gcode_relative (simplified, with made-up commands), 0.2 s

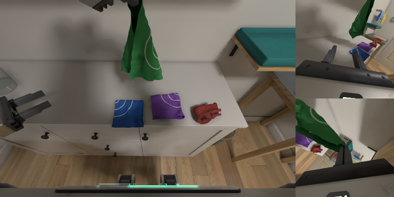R 486 37 1187, 53 -63 -57, 72 -2 69, 2. L 344 347 958, 69 -71 -13, -72 -70 0, 50. Base. Head 0 54. Camera 113 0 1286, 58 0 -81, 0 -100 0

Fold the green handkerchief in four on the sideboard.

T1 G91 G1 X-0.5 Y0.0 Z0.0 A-0.7 B1.0 C0.7 S0.0
